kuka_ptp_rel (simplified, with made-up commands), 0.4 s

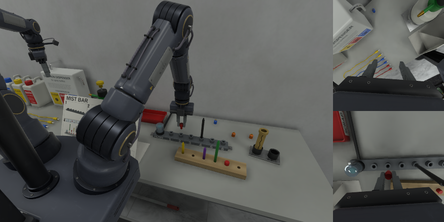R joints 5 43 -11 98 -20 37 0, 479 -296 108, 0 0 -100, 5 -100 0, 19. L joints 21 17 -2 82 -18 74 -59, 439 443 337, 0 -1 -100, -64 -77 1, 63. Torso joints 567. Base. Camera -203 -443 613, 81 27 -52, 30 -95 -3

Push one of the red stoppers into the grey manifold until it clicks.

R: PTP_REL {A1 -0.10, A2 2.61, A3 -0.51, A4 -1.06, A5 -0.10, A6 -1.20, A7 1.11}
R: GRIP(0.9)
